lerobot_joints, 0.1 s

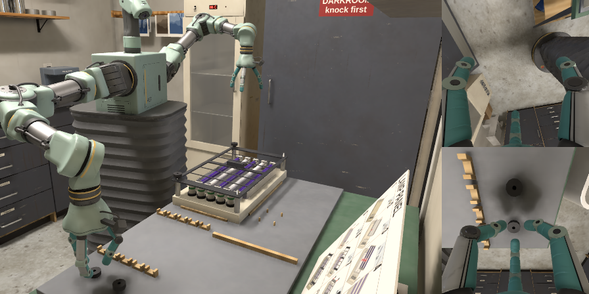R joints 107 98 -119 80 -118 93 -90, 272 -694 899, 0 0 -100, -71 -70 0, 36, tips 0 -26 146, 22 13 147, -23 12 147. L joints -20 126 24 111 -86 93 -86, 393 376 1141, 0 0 -100, 0 -100 0, 142, tips 0 82 147, 71 -41 147, -71 -41 147. Torso joints 392. Base. Camera 675 -1228 1359, -23 93 -30, 97 24 2
{"right_j1.pos": 107.3, "right_j2.pos": 98.2, "right_j3.pos": -118.9, "right_j4.pos": 79.7, "right_j5.pos": -117.9, "right_j6.pos": 93.1, "right_j7.pos": -90.3, "right_grip.pos": 25, "right_thumb_x.pos": 0.0, "right_thumb_y.pos": -25.7, "right_thumb_z.pos": 146.2, "right_index_x.pos": 22.2, "right_index_y.pos": 13.0, "right_index_z.pos": 146.6, "right_middle_x.pos": -22.7, "right_middle_y.pos": 12.5, "right_middle_z.pos": 146.5, "left_j1.pos": -20.3, "left_j2.pos": 126.5, "left_j3.pos": 24.5, "left_j4.pos": 111.5, "left_j5.pos": -85.9, "left_j6.pos": 93.2, "left_j7.pos": -85.5, "left_grip.pos": 100, "left_thumb_x.pos": 0.0, "left_thumb_y.pos": 82.0, "left_thumb_z.pos": 146.6, "left_index_x.pos": 71.1, "left_index_y.pos": -41.0, "left_index_z.pos": 146.5, "left_middle_x.pos": -71.1, "left_middle_y.pos": -41.0, "left_middle_z.pos": 146.5, "t1.pos": 392.5, "forward.pos": 0.0, "left.pos": 0.0, "turn_left.pos": 0.0}

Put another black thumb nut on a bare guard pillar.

{"right_j1.pos": 107.2, "right_j2.pos": 98.3, "right_j3.pos": -119.5, "right_j4.pos": 80.0, "right_j5.pos": -117.5, "right_j6.pos": 92.2, "right_j7.pos": -89.7, "right_grip.pos": 25, "right_thumb_x.pos": 0.0, "right_thumb_y.pos": -25.2, "right_thumb_z.pos": 146.3, "right_index_x.pos": 22.0, "right_index_y.pos": 13.4, "right_index_z.pos": 146.7, "right_middle_x.pos": -23.0, "right_middle_y.pos": 12.5, "right_middle_z.pos": 146.6, "left_j1.pos": -20.4, "left_j2.pos": 126.4, "left_j3.pos": 24.5, "left_j4.pos": 111.6, "left_j5.pos": -86.0, "left_j6.pos": 93.1, "left_j7.pos": -85.4, "left_grip.pos": 100, "left_thumb_x.pos": 0.0, "left_thumb_y.pos": 82.0, "left_thumb_z.pos": 146.6, "left_index_x.pos": 71.1, "left_index_y.pos": -41.1, "left_index_z.pos": 146.5, "left_middle_x.pos": -71.1, "left_middle_y.pos": -41.0, "left_middle_z.pos": 146.5, "t1.pos": 393.4, "forward.pos": 0.0, "left.pos": 0.2, "turn_left.pos": 0.0}
